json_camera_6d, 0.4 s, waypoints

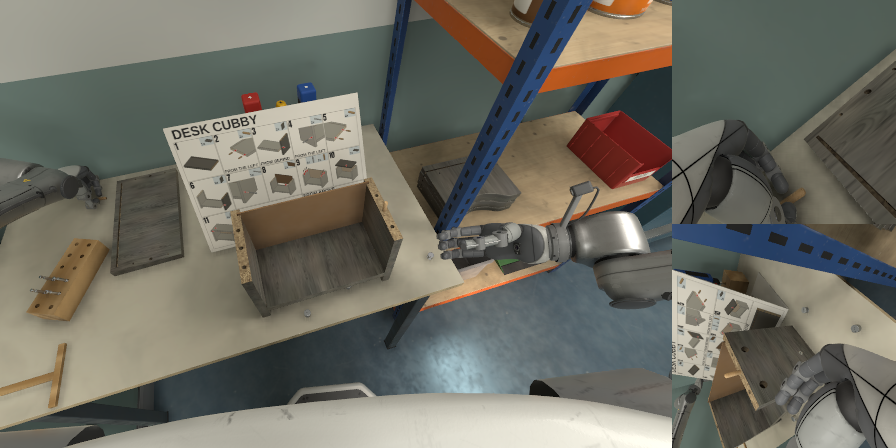R 211 31 547, -96 11 -24, -24 0 97, 46, tips 14 20 134, 25 82 135, 6 82 135, -12 83 131. L -662 -70 863, 0 55 83, 22 81 -54, 2, tips 17 -37 122, 19 -65 124, 7 -47 81, -10 -44 72. Base. Head -5 56. Camera 1481, 0 -56 -83
{"right": {"position": [0.211, 0.031, 0.547], "rotation": [-0.110, -0.993, -0.031, -0.242, -0.003, 0.970], "gripper": 0.046, "thumb": [0.014, 0.020, 0.134], "index": [0.025, 0.082, 0.135], "middle": [0.006, 0.082, 0.135], "ring": [-0.012, 0.083, 0.131]}, "left": {"position": [-0.662, -0.070, 0.863], "rotation": [0.976, -0.182, 0.122, 0.219, 0.812, -0.540], "gripper": 0.002, "thumb": [0.017, -0.037, 0.122], "index": [0.019, -0.065, 0.124], "middle": [0.007, -0.047, 0.081], "ring": [-0.010, -0.044, 0.072]}, "base": [0.000, 0.000, 0.000], "head": [-0.089, 0.976]}

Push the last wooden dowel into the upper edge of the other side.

{"right": {"position": [0.210, 0.031, 0.547], "rotation": [-0.109, -0.994, -0.031, -0.242, -0.003, 0.970], "gripper": 0.046, "thumb": [0.014, 0.019, 0.134], "index": [0.025, 0.082, 0.135], "middle": [0.006, 0.082, 0.135], "ring": [-0.012, 0.083, 0.131]}, "left": {"position": [-0.662, -0.068, 0.864], "rotation": [0.976, -0.179, 0.123, 0.217, 0.811, -0.543], "gripper": 0.001, "thumb": [0.019, -0.045, 0.122], "index": [0.019, -0.058, 0.124], "middle": [0.007, -0.047, 0.080], "ring": [-0.010, -0.044, 0.072]}, "base": [0.000, 0.000, 0.000], "head": [-0.088, 0.976]}
